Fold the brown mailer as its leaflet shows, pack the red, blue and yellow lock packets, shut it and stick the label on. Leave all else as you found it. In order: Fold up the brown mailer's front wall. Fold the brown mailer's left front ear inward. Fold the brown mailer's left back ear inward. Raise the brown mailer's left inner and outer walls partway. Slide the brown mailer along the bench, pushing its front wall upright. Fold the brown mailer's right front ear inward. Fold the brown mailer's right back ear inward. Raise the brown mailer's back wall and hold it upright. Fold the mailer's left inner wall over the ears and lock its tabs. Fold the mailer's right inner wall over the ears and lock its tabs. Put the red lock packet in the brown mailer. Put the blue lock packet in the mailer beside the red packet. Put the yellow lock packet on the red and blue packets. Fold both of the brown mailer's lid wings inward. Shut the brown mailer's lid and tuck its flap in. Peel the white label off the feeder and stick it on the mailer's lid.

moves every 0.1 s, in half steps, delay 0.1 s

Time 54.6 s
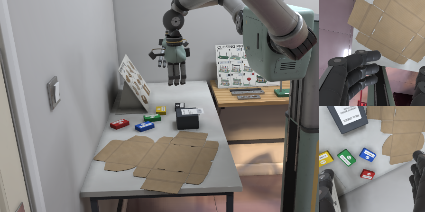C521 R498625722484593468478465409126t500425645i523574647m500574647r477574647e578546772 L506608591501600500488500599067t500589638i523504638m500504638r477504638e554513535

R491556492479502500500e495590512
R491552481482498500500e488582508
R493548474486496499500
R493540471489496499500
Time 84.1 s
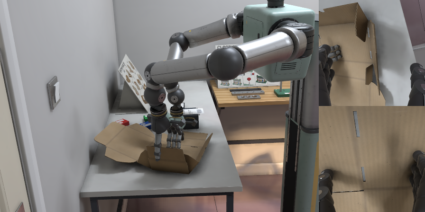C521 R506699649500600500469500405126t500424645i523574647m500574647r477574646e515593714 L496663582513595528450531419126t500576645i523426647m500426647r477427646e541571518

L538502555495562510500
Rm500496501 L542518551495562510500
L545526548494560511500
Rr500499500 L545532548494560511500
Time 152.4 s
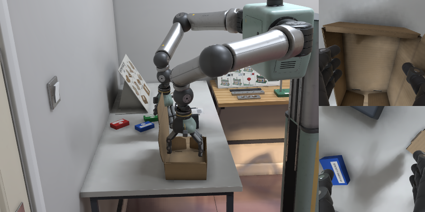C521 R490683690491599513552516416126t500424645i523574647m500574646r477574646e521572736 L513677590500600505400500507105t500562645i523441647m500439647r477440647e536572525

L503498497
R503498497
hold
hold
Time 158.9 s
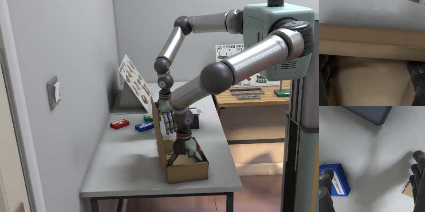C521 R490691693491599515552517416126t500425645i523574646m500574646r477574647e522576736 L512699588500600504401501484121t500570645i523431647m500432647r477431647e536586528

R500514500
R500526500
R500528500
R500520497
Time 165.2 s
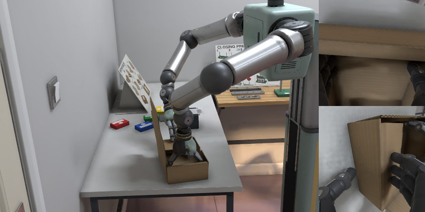C521 R504689635511572432512431429057t500464645i523539647m500538647r477538647e528595740 L512699588500600504401501483121t500570645i523431646m500431647r477431647e536586528

Ri500498500
Ri500497500m500498500r500498500
R500502497506500500500t500502500i500501500m500501500r500501500
R502500485515500502500t500505500i500501500m500501500r500501500
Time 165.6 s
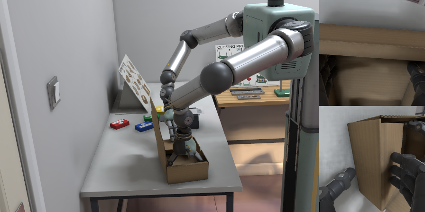C521 R504689635511573432512431428057t500463645i523538647m500538647r477538647e528595739 L512699588500600504401501483121t500570645i523431646m500431647r477431647e536586528

R503498473528500505500m500500499r500501500
R503502476537500505500t500505500m500499500e457474445
R501508489538500507500t500505500m500499500 Lm500496499
R502514496538500507500t500505500m500500501
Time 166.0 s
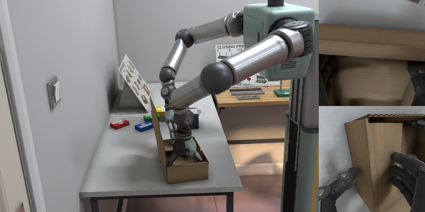C521 R504689631509585448514447416053t500468645i523539647m500539646r477539647e522592732 L512699588500600504401501483121t500571645i523431646m500431647r477431647e536586528

R503516497538500507500t500505500
R500514497538500507500t500505500
R500514497538500507500t500505500 Lt500511496i500498501
R499514498537500505500t500505500 Lm500496498
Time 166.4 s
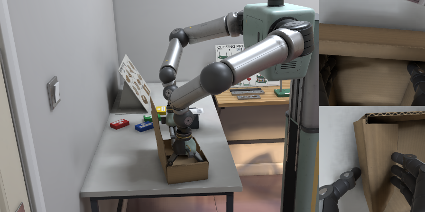C521 R504692631504596473516472405049t500473645i523540647m500540647r477539647e515589718 L512699588500600504401501483122t500570645i523431646m500431647r477431647e536586528

R499514498534500505500t500505500
R500510500531500505500t500505500 Li500497500
R500506503525500504500t500505500e489490430
R500504503515500502500t500505500 Li500497499
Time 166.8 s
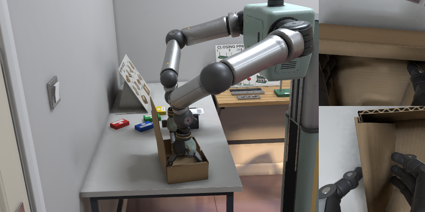C521 R504694631501600496517495402043t500479645i523540647m500540647r477539647e510587701 L512699588501600504401501483121t500570645i523431648m500431646r477431647e536586528

R500502506t500505500
R500500506t500505500
R500500506t500505500
R498498504t500505500m500500499 Lt500511495
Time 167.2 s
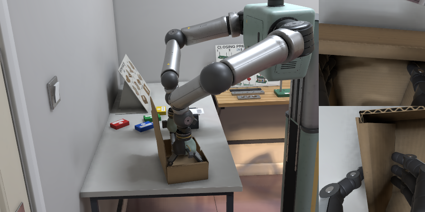C521 R504694632500600500517500401039t500484645i523540647m500540647r477540647e510586696 L512699588500600504401501483122t500570645i523431647m500431646r477431647e536586528

Rt500501500 Li500497499
Rt500509496i500493499m500493499r500493499
R500498500t500518490i500487498m500487498r500487498
Rt500525486i500483498m500484498r500483498
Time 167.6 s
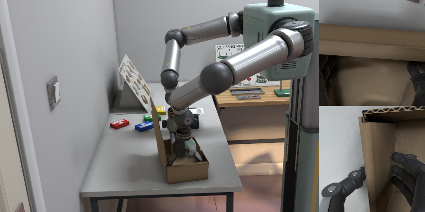C521 R504694633500600500517500401034t500487645i523539647m500539646r477538646e510586696 L512699588500600504401501483122t500570645i523431647m500431646r477431647e536586528

Rt500522487i500488498r500488498 Li500498499m500497500
Rt500523488i500489498m500489499r500489498 Lt500512496
Ri500489498r500489498
hold
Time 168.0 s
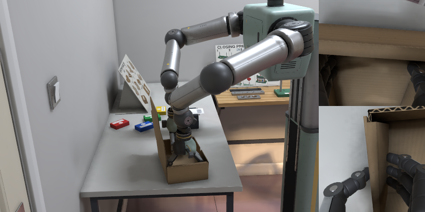C521 R504694634500600500517500401020t500493642i523530646m500530646r477530646e510586697 L512699588500600504401501483122t500571645i523431646m500431647r477431647e536586528

hold
Rm500491498 Lm500496498
hold
hold
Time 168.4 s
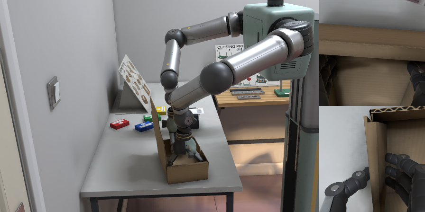C521 R504694634500600501517500401017t500494643i523529646m500529646r477528646e510586697 L512699588500600504401501483121t500571645i523431646m500431647r477431647e536586528

hold
hold
hold
hold
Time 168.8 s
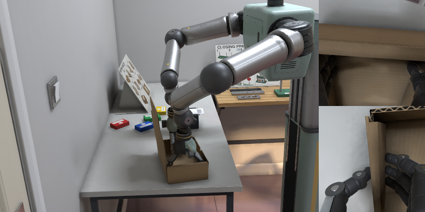C521 R503694634500600501517501401016t500494643i523528646m500528646r477528646e510586697 L512699588500600504401501483121t500571645i523431646m500431647r477431647e536586528

R504492489 Lt500512495i500497500
hold
hold
hold
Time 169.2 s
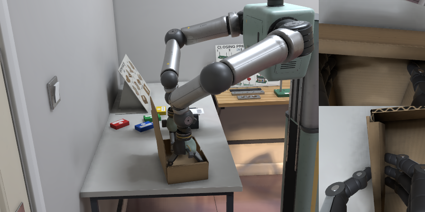C521 R504694634500600501517501401015t500495643i523528646m500527645r477527646e510586697 L512699588500600504401501483121t500571645i523431647m500431647r477431647e536586528

hold
hold
R502492487t500520489
Rm500494499
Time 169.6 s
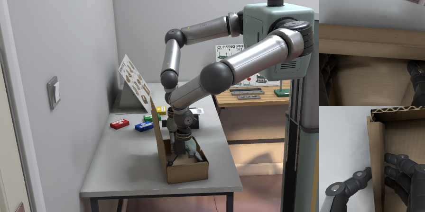C521 R504694634500600501517501401015t500495642i523527646m500527645r477527645e510586697 L512699588500600504401501483121t500571645i523431647m500431647r477431647e536586528

hold
hold
hold
hold
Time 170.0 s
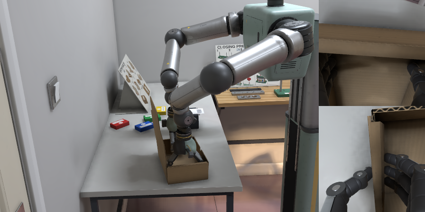C521 R503694634500600501517501401014t500495643i523527646m500527646r477527645e510586697 L512699588500600504401501483121t500571645i523431647m500431647r477431647e536586528

Lt500512494i500497499m500495499
hold
R502494490t500519489
R502494493 Lt500512495
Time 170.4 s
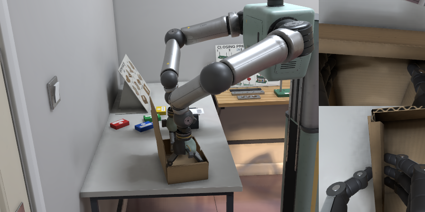C521 R503694634500600501517501401014t500495643i523527645m500527646r477527645e510586697 L512699588500600504401501483122t500571644i523431647m500431647r477431647e536586528

R502494496t500522488i500490497m500491498r500490497
R502494496m500490498
R500494497t500520489i500489498r500489498 Lt500512496
R502494496t500519489i500490498m500491498r500490498 Lm500496498
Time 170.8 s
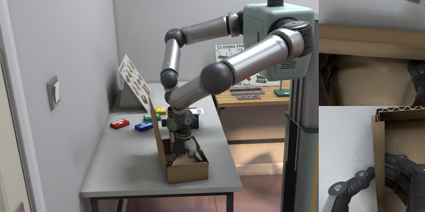C521 R503694635500600501517501401007t500499642i523524645m500524645r477524645e510585698 L512699588500600504401501483122t500571644i523431646m500431647r477431647e537586528

Rt500518490i500491498m500492498r500491498
R502494493t500519490i500491498m500492498r500491498
Rt500519489
Ri500490498m500491498r500490498
Rt500519488i500489497r500489497
R502498493
R502502493 Lt500512496m500495498
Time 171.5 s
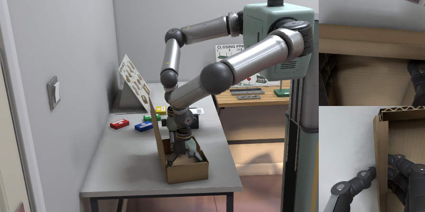C521 R503694636500600501517501401004t500501643i523522646m500522646r477522646e510585699 L512699588500600504401501483122t500571645i523431646m500431647r477431647e536586528

R502506493
R502506493 Li500497500
R502506493
R502508493
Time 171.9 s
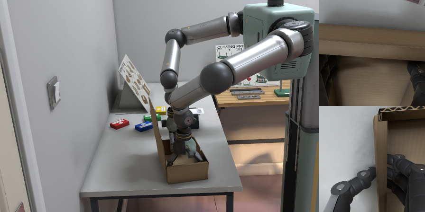C521 R503695636500600500517500401004t500501643i523522645m500522646r477522645e510586699 L512699588500600504401501483122t500571645i523431647m500431646r477431647e536586528

hold
hold
hold
R504504489t500511494i500494498m500495498r500494498
R502502485t500501500i500499500m500499500r500499500 Lm500495499
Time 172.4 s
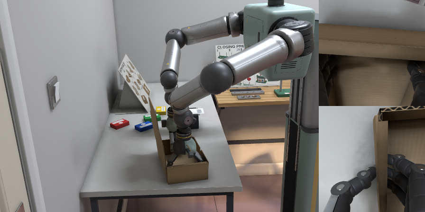C521 R503695636500600500517500401004t500501643i523522645m500522646r477522645e510586699 L512699588500600504401501483122t500571645i523431647m500431646r477432647e536586528

R503500482t500499500i500501500m500501500r500501500 Lt500512495
R504500480 Li500497499
R504500483t500502498i500502500m500502500r500502500
R504500486t500503498i500502500m500502500r500502500
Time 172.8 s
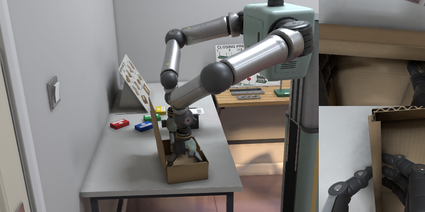C521 R503694634500600500517500401011t500494645i523523645m500523646r477523645e510586697 L512699588500600504401501483122t500571645i523431647m500431647r477431647e536586528

hold
Rt500506497i500501500r500501500 Lm500494498
Rt500507496i500499500m500499500r500499500
Rt500508496i500498500m500498500r500498500 Lt500512494
Rt500509496i500497500m500497500r500497500 Li500496499
R502500493t500510496i500497500m500497500r500497500
R502498496497498503500t500510495i500497500m500497500r500497500 Lt500512495
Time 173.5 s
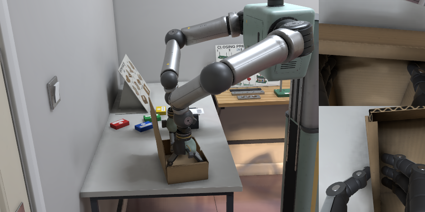C521 R503694634500600501517501401012t500493644i523523645m500523646r477522645e510586697 L512699588500600504401501483122t500571645i523431647m500431647r477431647e536586528

R502494493496498517500t500511495i500497500m500497500r500497500 Li500497499
R502490493495500531500i500497500m500497500r500497500
R501486492495500537500t500511495i500497500m500497500r500497500
R501482492493500538500m500497500r500497500 Lm500495497
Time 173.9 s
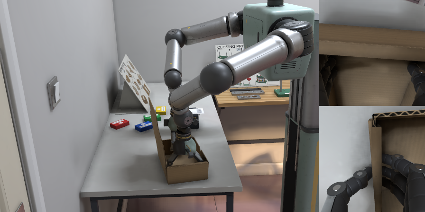C521 R503694635489599499517501402007t500495644i523520646m500520646r477519646e510586699 L512699588500600504401501483122t500571644i523431646m500431647r477431647e536586528

R501480492493500538500i500497500m500497500r500497500e498494494
R498478491493500538500t500511494r500496499e498496486
R498478491495500539500t500512494i500497499m500496499e496504480
R499480493493500541500e499512472 Lt500512496
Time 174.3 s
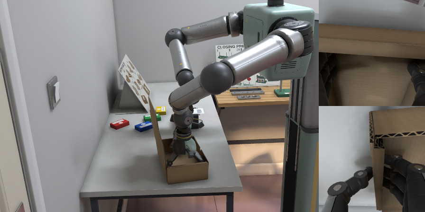C521 R503691634462592496517502402006t500496644i523519646m500519646r477519646e510586698 L512699588500600504402501482122t500571644i523431646m500431646r477431647e537586528

R498480494493498541500t500512493i500496498r500495498
R496478495493498538500m500495498r500494498 Lm500494499r500499500
R498482494495500528500t500512493
R498484494496500520500t500512493i500495499m500494498r500493498
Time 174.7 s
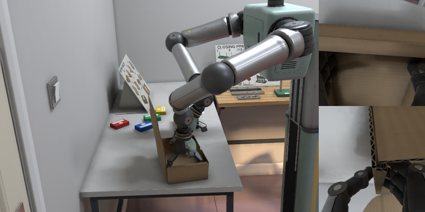C521 R502687634438578492517503402005t500496644i523519646m500519646r477519646e510590692 L512699588500600505402501482122t500571645i523431646m500431646r477431647e537586527

R496486495496500517500t500513493
R502490490495500515500m500494498r500492497e504510456
R507492486496498514500m500493498e499454384
R496488495498500513500t500514492m500493497r500491496e505420354 Li500496500
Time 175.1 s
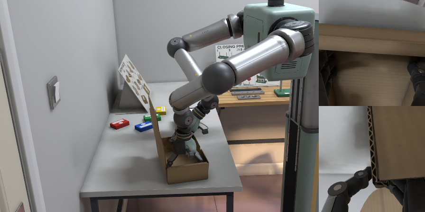C521 R502686633430570490517504402005t500496644i523518646m500519646r477519646e512594686 L512698588500600506402501482122t500571645i523431647m500431647r477431647e537586527

R490486501498502510500i500496499r500492497e507446408
R492488499500502506500t500515491 Lt500512495
Rt500515491m500493498r500491497
Rt500515491
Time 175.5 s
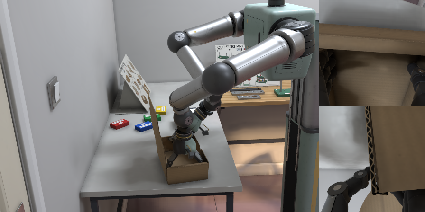C521 R502685633426566490517504402005t500496644i523518645m500518646r477519646e512584667 L512698588500600507402501482122t500571645i523431648m500431647r477431647e537586527

Rt500515491r500490497 Li500496498
Rt500515491i500495498m500492497r500489496
Rt500516491
Rt500516490m500491497
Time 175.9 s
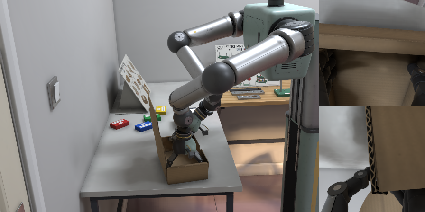C521 R502685633426566490517504402005t500496643i523518646m500518646r477519646e512584667 L512698588500600507402501482122t500571645i523431647m500431647r477431647e537586527

Rr500488495
hold
Rt500517490r500487495 Li500496498
Ri500494499
Rm500490497 Lm500494497
Rr500486495
hold
Rt500518489i500494498
Rm500489497r500485495 Lr500499500
Rr500485494 Lm500494498
hold
Rr500484494
Rt500519489i500494498m500489496
hold
Rm500488496r500483494
Rt500519488
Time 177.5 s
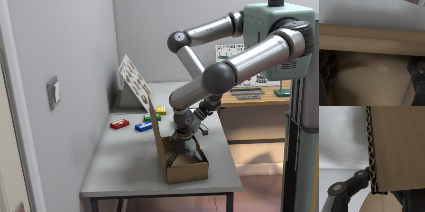C521 R502685633426566490517504402004t500496643i523518645m500518646r477518646e512584667 L512698588499600507402501482122t500571645i523431646m500431646r477431646e538586526

Rt500520488r500483493 Lm500494499
Lr500498500
Rr500482493
Ri500493498
Rt500521487m500488495
Rr500482492
Rm500487495
Rr500481492 Li500496499
hold
Rt500522486 Lm500494498r500498500
R496500501
R496508501
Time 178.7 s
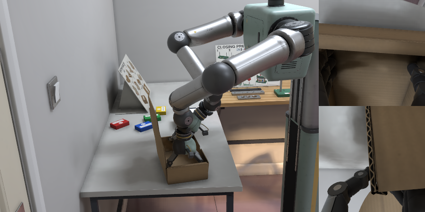C521 R502685633426566490517504402004t500496643i523518645m500518646r477518646e512584666 L512698588499600507402501482122t500571645i523431647m500431647r477431647e537586526

R496514501r500480491
R497518500t500523485m500487495
R496518498
R497514497
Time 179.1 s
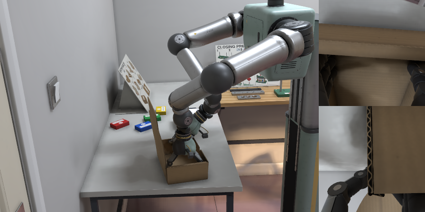C521 R501689634425566490517504402004t500496643i523518645m500517645r477517645e513586667 L512699588500600505402501482122t500571645i523431646m500431647r477431647e537586528

R500510497
R499512498t500524485e498508507
R499514498m500487496r500481492e498510510 Lm500493497
Rt500524484
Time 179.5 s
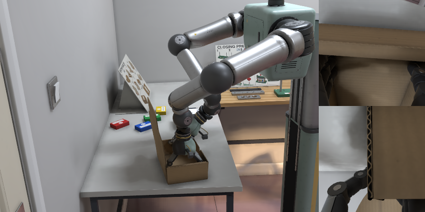C521 R501689634425565489517504402003t500496643i523518645m500517645r477517645e513587668 L512699588500600504402501482122t500571645i523431646m500431647r477432647e536586528

Lr500497498
Rt500525484
hold
Rt500518489i500501499m500495498r500490496
Rt500500499i500505500m500504499r500504499 Lt500511496
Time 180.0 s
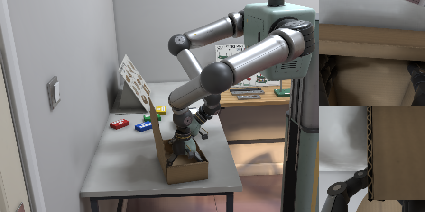C521 R501690634425565489517504402003t500496643i523518645m500517645r477517645e513588669 L512699588500600504402501482122t500571645i523432647m500432647r477432647e536586529

R499512496t500501500i500505499 Lr500496499
Rt500500501i500505500m500504499r500504499 Lm500492497
Rt500501500i500503500m500505499r500505499
R503500497i500500501m500507501r500505501 Lt500511495i500496500
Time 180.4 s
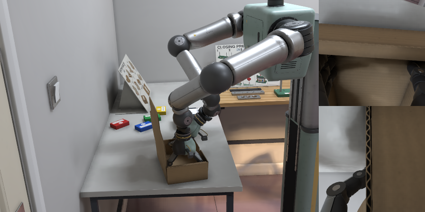C521 R501691634425565490517504402010t500494644i523523645m500521644r477521644e513588668 L512699588500600504402501482121t500570645i523431646m500431647r477431647e536586528

Rm500505501 Li500496500
Rt500501499r500501501
Rt500501500i500499500
hold
Rt500501500 Li500496499
